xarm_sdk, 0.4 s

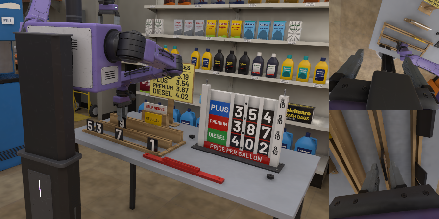R 416 16 96, 0 0 -100, -98 18 0, 26. L 530 180 564, 0 0 -100, 0 -100 0, 94. Base. Camera -872 -810 558, 88 39 -26, 42 -91 4
right.set_servo_cartesian([416.0, 15.6, 95.7, -179.9, 0.1, -100.4])
right.set_gripper_position(239)
left.set_servo_cartesian([529.9, 180.2, 563.5, -180.0, 0.0, 0.0])
left.set_gripper_position(850)
base.move(0.0, 0.0, 0.0)

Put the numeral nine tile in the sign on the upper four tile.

right.set_servo_cartesian([416.2, 15.6, 95.5, -179.9, 0.1, -100.4])
right.set_gripper_position(64)
left.set_servo_cartesian([529.9, 180.0, 563.6, -180.0, 0.0, 0.0])
